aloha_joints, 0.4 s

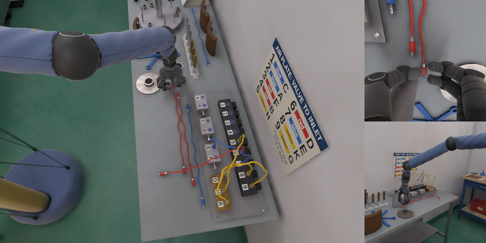R joints 24 85 -56 69 -54 9 -30, 481 -959 33, 8 3 -100, -26 97 0, 8, tips 0 -17 159, 15 13 160, -15 15 160. Torso joints 900. Base. Camera -252 -1130 1041, 46 7 -88, 13 -99 -1
[0.415, 1.480, -0.976, 1.207, -0.938, 0.151, -0.521, 0.05, 0.000, -0.017, 0.159, 0.015, 0.013, 0.160, -0.015, 0.015, 0.160, 0.900, 0.000, 0.000, 0.000]

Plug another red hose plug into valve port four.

[0.415, 1.479, -0.976, 1.205, -0.939, 0.151, -0.522, 0.13, 0.000, -0.022, 0.159, 0.015, 0.020, 0.161, -0.015, 0.020, 0.160, 0.900, 0.000, 0.000, 0.000]
